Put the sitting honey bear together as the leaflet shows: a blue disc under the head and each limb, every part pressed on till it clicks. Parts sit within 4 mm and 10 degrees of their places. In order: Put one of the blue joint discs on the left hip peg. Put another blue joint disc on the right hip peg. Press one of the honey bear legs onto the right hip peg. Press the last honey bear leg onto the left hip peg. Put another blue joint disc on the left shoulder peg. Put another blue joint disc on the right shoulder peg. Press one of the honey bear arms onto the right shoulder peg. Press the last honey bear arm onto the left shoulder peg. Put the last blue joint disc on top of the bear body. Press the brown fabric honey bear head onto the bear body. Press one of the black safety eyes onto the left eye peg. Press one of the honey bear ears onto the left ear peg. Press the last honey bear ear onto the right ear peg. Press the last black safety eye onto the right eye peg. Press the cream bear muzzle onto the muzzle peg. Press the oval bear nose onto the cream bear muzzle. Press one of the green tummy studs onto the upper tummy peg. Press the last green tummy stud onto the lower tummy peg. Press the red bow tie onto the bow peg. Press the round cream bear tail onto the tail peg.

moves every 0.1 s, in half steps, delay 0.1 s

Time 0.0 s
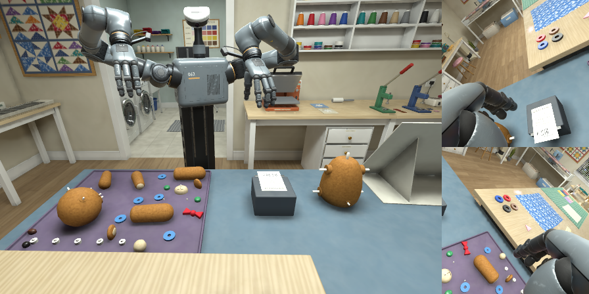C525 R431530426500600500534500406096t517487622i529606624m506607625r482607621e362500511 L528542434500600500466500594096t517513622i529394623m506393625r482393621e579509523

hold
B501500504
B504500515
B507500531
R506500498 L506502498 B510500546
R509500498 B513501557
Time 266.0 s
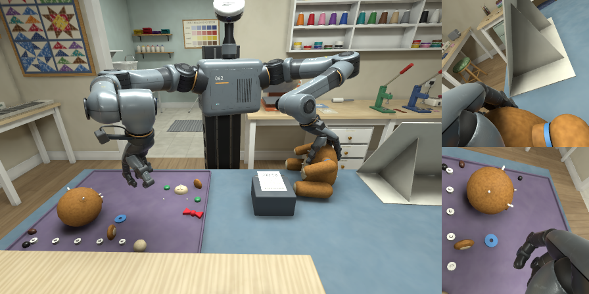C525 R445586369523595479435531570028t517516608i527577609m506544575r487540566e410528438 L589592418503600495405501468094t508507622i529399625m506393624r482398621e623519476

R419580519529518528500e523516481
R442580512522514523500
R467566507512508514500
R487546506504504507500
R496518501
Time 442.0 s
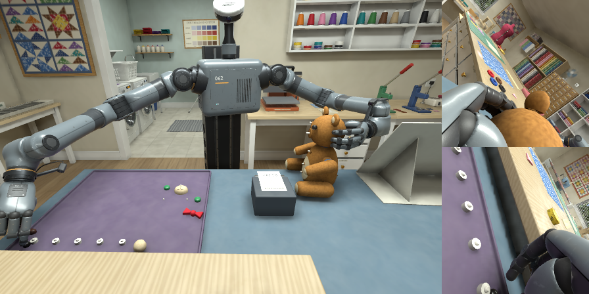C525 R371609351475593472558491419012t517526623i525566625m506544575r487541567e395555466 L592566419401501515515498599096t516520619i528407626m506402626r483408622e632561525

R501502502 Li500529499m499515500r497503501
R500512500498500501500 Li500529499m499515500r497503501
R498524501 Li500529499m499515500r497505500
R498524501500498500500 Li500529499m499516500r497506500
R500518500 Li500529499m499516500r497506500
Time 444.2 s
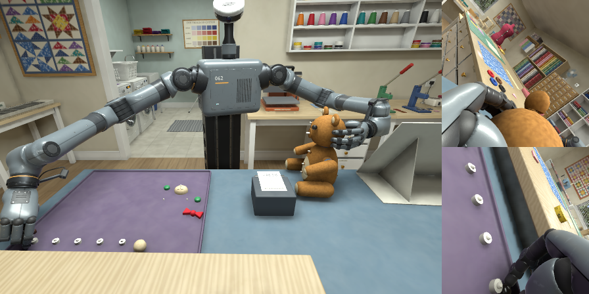C525 R371614351475593472558491419002t516533623i524558625m506544571r487541563e396557465 L592566419401501515515498599096t516520619i528407626m506402626r483408622e632561525

Rm500500497r500500497 Li500529499m499515500r497504501
Li500529499m499515500r497503501
Ri499494498m500500497r500501498 Li500529499m499515500r497505501
Li500529499m499515500r497506500
Li500529499m499516500r497505500
Li500529499m499516499r497505500
Li500529499m499515499r497506500
Li500529499m499515500r497506500
Li500529499m499515500r497506500
Li500529499m499515500r497505500
Li500529499m499515500r497504500
Li500529499m499515500r497504500
Li500529499m499515500r497504500
R500500500500502500500 Li500529499m499515500r497504500
R500500500500506500500 Li500529499m499515500r497504500
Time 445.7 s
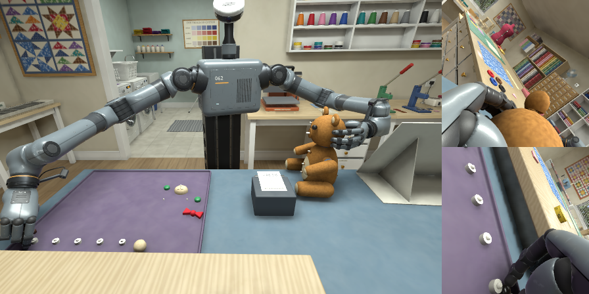C525 R371614351475593472558491419002t516533623i524558625m506544566r487542559e396557465 L592566419401501515515498599096t516520619i528407626m506402626r483408622e632561525

R498500501498508501500 Li500529499m499515500r497504501
R498500501498508501500 Li500529499m499515500r497504501
R498500501500508500500 Li500529499m499515500r497505500
R498500501499506498500 Li500529499m499516500r497506500
R498500501500506500500 Li500529499m499516500r497506500
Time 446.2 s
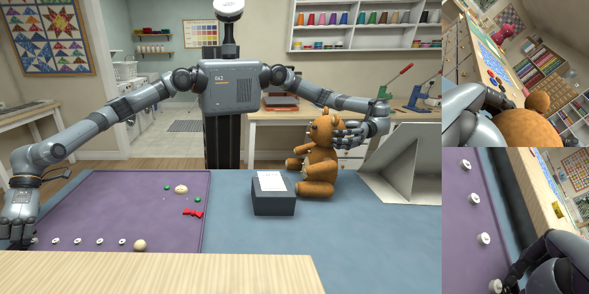C525 R371614351473593473553491416002t516533623i524558625m506544566r487542559e395557467 L592566419401501515515498599096t516520619i528407626m506402626r483408622e632561525

R500500500500508500500 Li500529499m499515500r497504500
R499500498500508500500 Li500529499m499515500r497504500
R499500498500508500500 Li500529499m499515500r497505500
R500500500500508500500 Li500529499m499515500r497505500
R498500501500506500500 Li500529499m499515500r497504500
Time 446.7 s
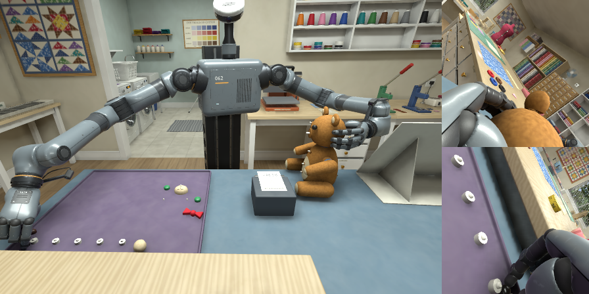C525 R370614351472593475547491412002t516533623i524558625m506544566r487542559e395557468 L592566419401501515515498599096t516520619i528407626m506402626r483408622e632561525

R498500501500506500500 Li500529499m499515500r497503500
R498500501500508500500 Li500529499m499516500r497503500
R500500500500508500500t502506498 Li500529499m499515500r497504501
R500500500500508500500 Li500529499m499515500r497504501
R500500500500506500500 Li500529499m499515500r497505501
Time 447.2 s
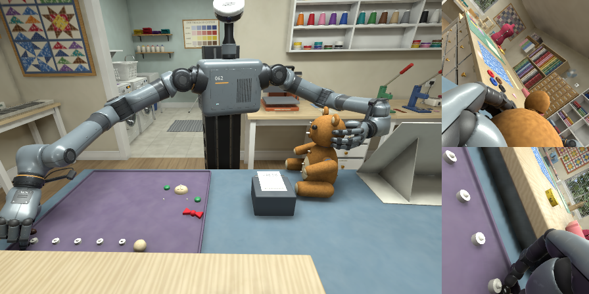C525 R370614352470593477541491409001t516533623i524558625m506544566r487542559e394557469 L592566419401501515515498599096t516520619i528407626m506402626r483407622e632561525

R498502501500506500500t501504499 Li500529499m499516500r497506500
R498502501500508500500t501503500i500497499m500500501 Li500529499m499516500r497505500
R498502501500508500500r500500501 Li500529499m499516500r497505500
R498502501500508500500m500500502 Li500529499m499515500r497506500
R498502501500508500500i500496499 Li500529499m499515500r497506500
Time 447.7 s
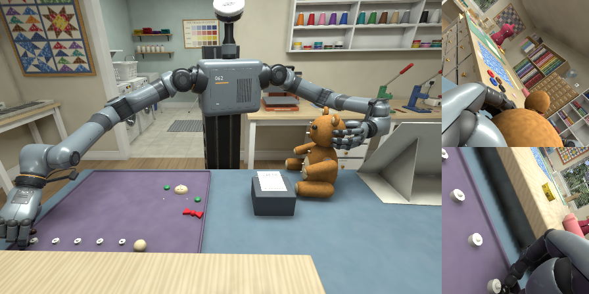C525 R370613352468593479534491406000t516534623i524557625m506544567r487542559e394557469 L592566419401501515515498599096t516520619i528407626m506402626r483408622e632561525

R500502500500506500500 Li500529499m499515500r497506500
R500502500500506500500t501504499i499494499e498498501 Li500529499m499516500r497505500
R498502501500508500500t501505498i499494498m500500499e498498501 Li500529499m499516500r497504500
R498502501500508500500r500500499 Li500529499m499515500r497504500
R498504501500508500500m500500498 Li500529499m499515500r497504500
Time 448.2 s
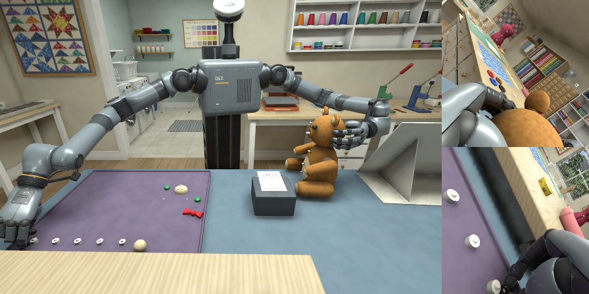C525 R370613352467593481528491405000t516534623i524557625m506544568r487542560e394558470 L592566419401501515515498599096t516520619i528407626m506402626r483408622e632562525

R498502501500508500500 Li500529499m499515500r497505500
R498502501500506500500 Li500529499m499516500r497504500
R498502501500506500500 Li500529499m499516500r497504500
R498502501500508500500 Li500529499m499515500r497503501
R498502501500508500500 Li500529499m499515500r497503501
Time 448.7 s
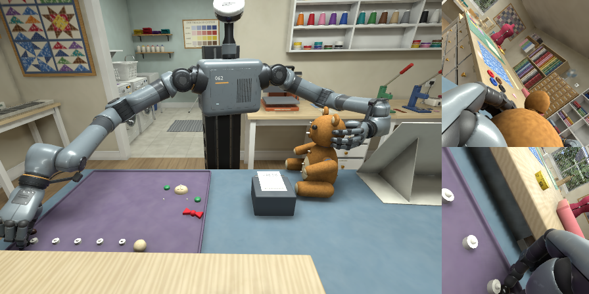C525 R369613352466593483522490403000t516534623i524557625m506544566r487542559e395559470 L592566419401501515515498599096t516520619i528407626m506402626r483408621e632561525

R500502500500508500500 Li500529499m499515500r497505500
R500502500500508500500 Li500529499m499516500r497506500
R500502500500506500500 Li500529499m499516499r497506500
R498502501500506500500 Li500529499m499516499r497505500
R498502501500508500500 Li500529499m499515500r497505500
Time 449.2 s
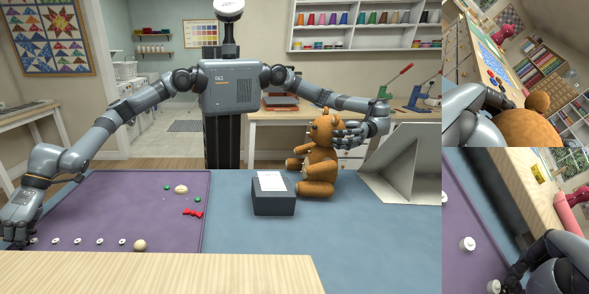C525 R369613352465593486514490401000t516534623i524556625m506544566r487542559e395560470 L592566419401501515515498599096t516520619i528407626m506402626r483408622e632561525

R498502501501508502500 Li500529499m499515500r497504500
R500502500501506502500 Li500529499m499515500r497504500
R500502500500506500500 Li500529499m499515500r497504500
R498502501500508500500 Li500529499m499515500r497504500
R498502501500508500500t503505499 Li500529499m499515500r497504501
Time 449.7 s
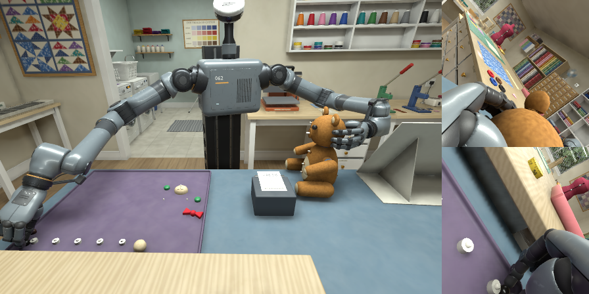C525 R369613353464593489507491401000t516534623i524556625m506544566r487542559e396562470 L592566419401501515515498599096t516520619i528407626m506402626r483408622e632561525

R500502500500508500500 Li500529499m499515500r497504501
R500502500500508500500 Li500529499m499515500r497505500
R500502503500508500500 Li500529499m499516500r497506500
R500502503500506500500 Li500529499m499516500r497506500
R500502500500506500500 Li500529499m499515500r497505500
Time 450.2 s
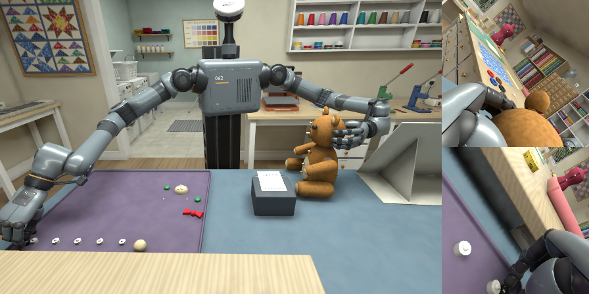C525 R369613353463593491499490400000t517534623i524557625m506544566r487542559e397563470 L592566419401501515515498599096t516520619i528407626m506402626r483408622e632561525

R500502500500508500500 Li500529499m499515500r497505500
R498502501500508500500 Li500529499m499515500r497504500
R498502501500508500500 Li500529499m499516500r497504500
R498502501500508500500 Li500529499m499516500r497504500
R500502500500506500500 Li500529499m499515500r497504500
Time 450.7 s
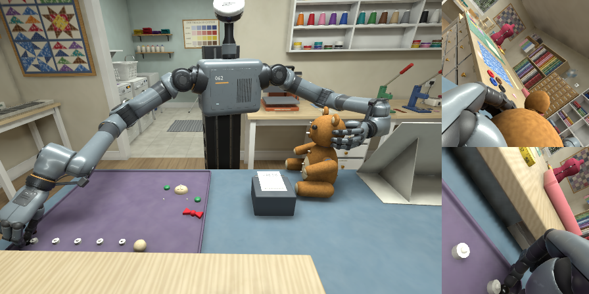C525 R369613354462592494493490401000t517534623i524557625m506544566r487542559e398565469 L592566419401501515515498599096t516520619i528407626m506402626r483408622e632561525

R500502500500506500500 Li500529499m499515500r497504501
R498502501500508500500 Li500529499m499515500r497504501
R498502501502508499500 Li500529499m499516500r497505500
R498502501502508499500 Li500529499m499516500r497506500
R498502501500508500500 Li500529499m499516500r497506500
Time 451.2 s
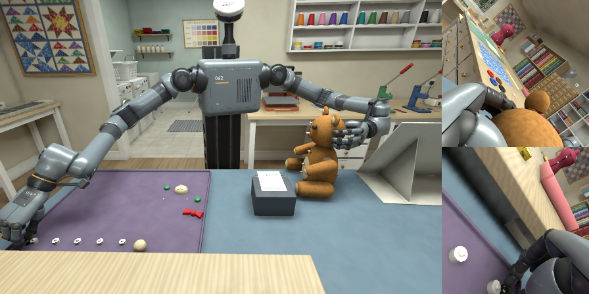C525 R369613354463593497486491401000t517534623i524557625m506544566r487542559e399566468 L592566419401501515515498599096t516520619i528407626m506402626r483408622e632561525

R498502501500508500500 Li500529499m499515499r497505500
R498502501500506500500 Li500529499m499515499r497505500
R501502502500506500500 Li500529499m499515500r497504500
R501502502500508500500 Li500529499m499515500r497504500
R500502500500508500500 Li500529499m499515500r497504500
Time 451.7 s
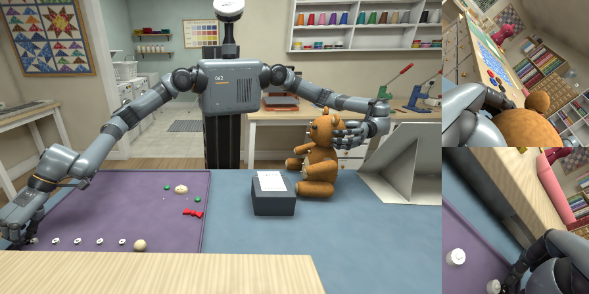C525 R369613354462593499479490403000t517534623i524557625m506544566r487542559e400567468 L592566419401501515515498599096t516520619i528407626m506402626r483408622e632561525

R500502500500506500500 Li500529499m499515500r497504500
R498502501500506500500 Li500529499m499515500r497504501
Li500529499m499515500r497503501
R500502500500502500500t501505499 Li500529499m499516500r497505500
Li500529499m499516500r497506500
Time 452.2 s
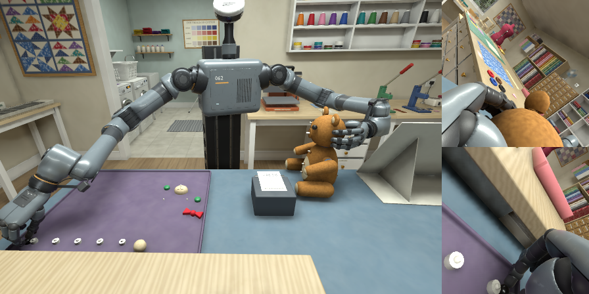C525 R369613355462593501473490404000t517534623i524557625m506544566r487542559e401567467 L592566419401501515515498599096t516520619i528407626m506402626r483407622e632561525

Li500529499m499516500r497506500
Li500529499m499515500r497505500
R500502500500502500500 Li500529499m499515500r497504500
R500502500500506500500 Li500529499m499515500r497504500
R500502500500508500500 Li500529499m499515500r497504500
R500502503500508500500 Li500529499m499516500r497504500
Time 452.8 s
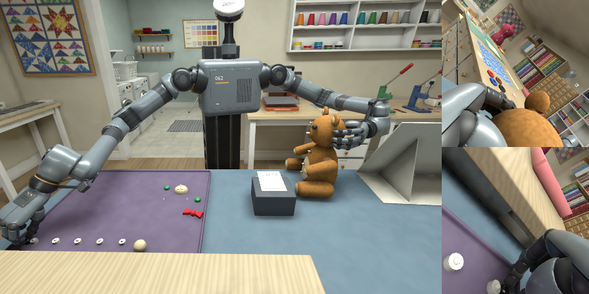C525 R369613355462593502471490405000t517534623i524557625m506544566r487542559e401568466 L592566419401501515515498599096t516520619i528407626m506402626r483408622e632561525

R500502503500506500500 Li500529499m499515500r497504500
R498502501500506500500 Li500529499m499515500r497504501
R500502500500508500500 Li500529499m499515500r497503501
R500502500502508499500 Li500529499m499516500r497505501
R498502501503508500500 Li500529499m499516500r497506500
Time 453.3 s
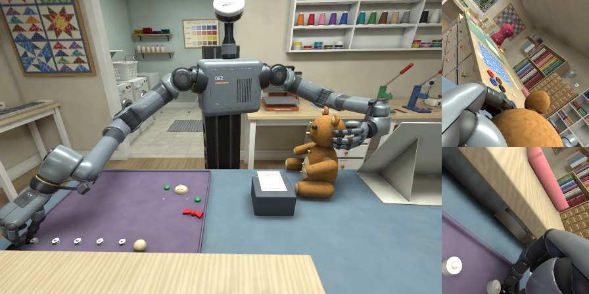C525 R369613355463593504464490407000t516534623i524557625m506544566r487542559e402569465 L592566419401501515515498599096t516520619i528407626m506402626r483407622e632561525

R500502503501508502500 Li500529499m499516500r497505500
R501502502500506500500 Li500529499m499515500r497505500
R500502500500506500500 Li500529499m499515500r497506500
R500502500500508500500 Li500529499m499515500r497506500
R500502503500508500500 Li500529499m499516500r497506500
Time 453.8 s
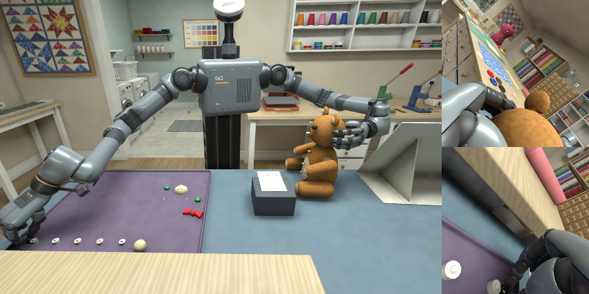C525 R369613355463593508458491410000t516534623i524557625m506544566r487542559e404569463 L592566420401501515515498599096t516520619i528407626m506402626r483408622e632561525

R500502503500508500500 Li500529499m499516500r497505500
R500502500500508500500 Li500529499m499515500r497504500
R500502500500506500500 Li500529499m499515499r497504500
R498502501500506500500 Li500529499m499515500r497505500
R498502501500508500500 Li500529499m499515500r497505500
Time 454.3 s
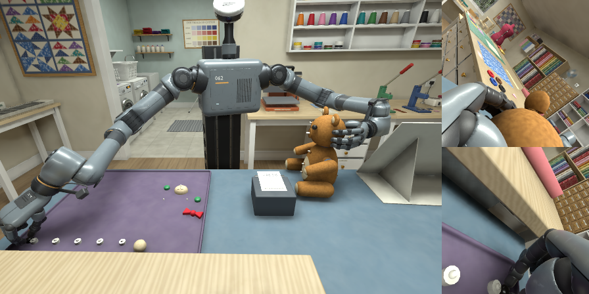C525 R369613356464593510451491413000t516534623i524557625m506544566r487542559e405570462 L592566419401501515515498599096t516520619i528407626m506402626r483408622e632561525

R500502500500508500500 Li500529499m499515500r497504500
R501502502500506500500 Li500529499m499515500r497503500
R501502502500506500500 Li500529499m499515500r497503500
R500502500500508500500 Li500529499m499515500r497504501
R500502500500508500500 Li500529499m499515500r497504501
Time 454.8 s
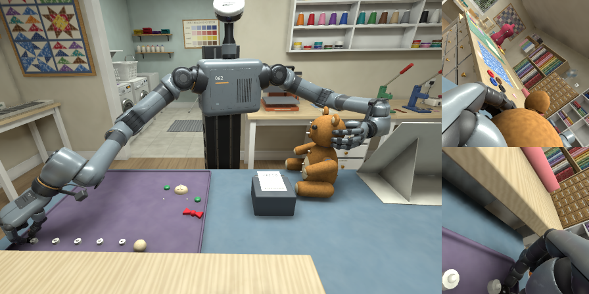C525 R369613356464593512446490417000t516534623i524557625m506544566r487542559e406570461 L592566420401501515515498599096t516520619i528407626m506402626r483407621e632561525

R498502501500508500500 Li500529499m499515500r497505501
R500502503500508500500 Li500529499m499515500r497506500
R501502502500506500500 Li500529499m499516500r497505500
R500502500500506500500 Li500529499m499516499r497505500
R500502500500508500500 Li500529499m499515499r497506500
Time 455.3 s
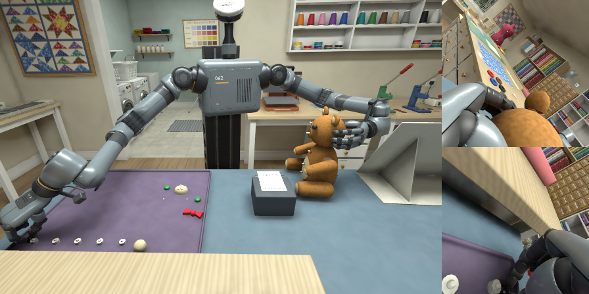C525 R369613357465593515440490421000t516534623i524557625m506544566r487542559e407570459 L592566419401501515515498599096t516520619i528407626m506402626r483408622e632561525

R498502501500508500500 Li500529499m499515500r497506500
R498502501502508499500 Li500529499m499515500r497506500
R501502502502508499500 Li500529499m499515500r497505500
R501502502500506500500 Li500529499m499515500r497504500
R501502502500506500500 Li500529499m499515500r497504500
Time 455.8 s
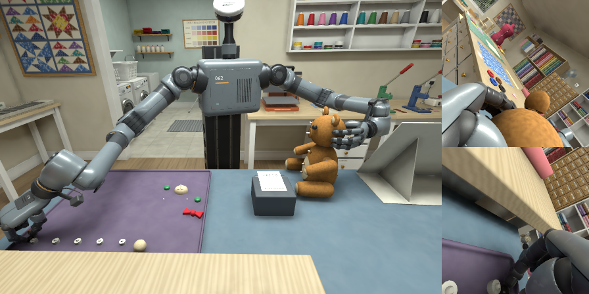C525 R369613357467593518434491426000t516534623i524557625m506544566r487542559e409570457 L592566419401501515515498599096t516520619i528407626m506402626r483408622e632561525

R500502500500508500500 Li500529499m499515500r497504500
R500502500500508500500 Li500529499m499515500r497505500
R500502500500506500500 Li500529499m499516500r497504500
R498502501500506500500 Li500529499m499516500r497504500
R500502503500508500500 Li500529499m499515500r497503501
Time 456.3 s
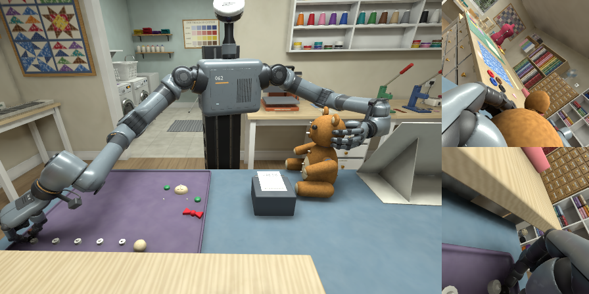C525 R369613357468593520429491430000t516535623i524557625m506544566r487542559e411570455 L592566419401501515515498599096t516520619i528407626m506402626r483408621e632561525

R501502502500508500500 Li500529499m499515500r497503501
R500502500500508500500 Li500529499m499515500r497505500
R500502500500508500500 Li500529499m499516500r497506500
R501502502500506500500 Li500529499m499516500r497506500
R501502502500506500500 Li500529499m499516500r497505500
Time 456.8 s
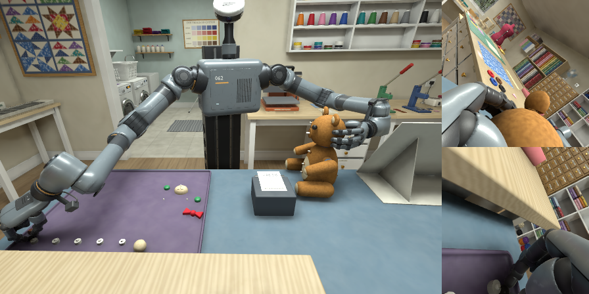C525 R369613357470593522424490436000t516535623i524557625m506544566r487542559e412570453 L592566419401501515515498599096t516520619i528407626m506402626r483408622e632561525

R500502500500508500500 Li500529499m499515500r497505500
R500502500500508500500 Li500529499m499515500r497505500
R500502500500508500500 Li500529499m499515500r497504500
R501502502500508500500 Li500529499m499515500r497504500
R501502502500506500500 Li500529499m499516500r497504500
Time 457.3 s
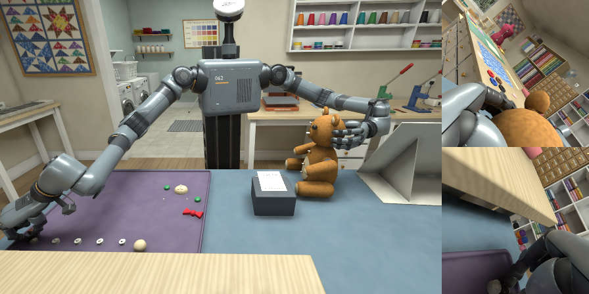C525 R370613358471593524420490441000t516535623i524557625m506544566r487542559e414570451 L592566420401501515515498599096t516520619i528407626m506402626r483408622e632561525

R500502500502506499500 Li500529499m499515500r497504501
R500502500502508499500 Li500529499m499515500r497503501
R501502502500508500500 Li500529499m499515500r497505500
R501502502500506500500 Li500529499m499515500r497506500
R503502503500506500500 Li500529499m499516500r497506500
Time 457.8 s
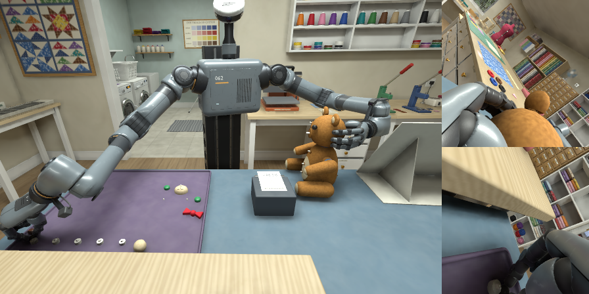C525 R370613358473593526416491447000t516535623i524557625m506544566r487542559e416570449 L592566419401501515515498599096t516520619i528407626m506402626r483408622e632561525

R508502509 Li500529499m499516500r497505500
R513502515500498500500 Li500529499m499515500r497505500
R517502520500494500500e478510529 Li500529499m499515500r497504500
R515502521500494500500 Li500529499m499515500r497504500
R515502521500494500500 Li500529499m499515500r497504500
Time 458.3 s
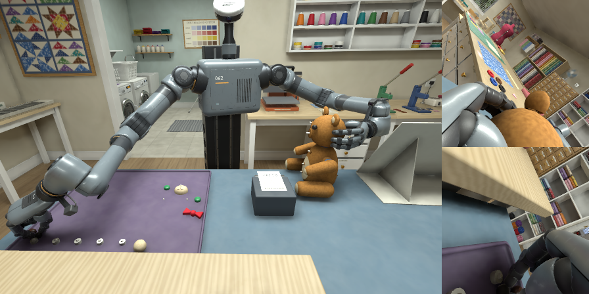C525 R373613361473593526416490447000t516535623i524557625m506544566r487542559e414571452 L592566419401501515515498599096t516520619i528407626m506402626r483408622e632561525

R514502520502494499500 Li500529499m499515500r497504500
R516504518502492499500 Li500529499m499515500r497504501
R517502520500492500500 Li500529499m499515500r497503501
R515502521500494500500 Li500529499m499515500r497505500
R514502520502494499500 Li500529499m499515500r497506500
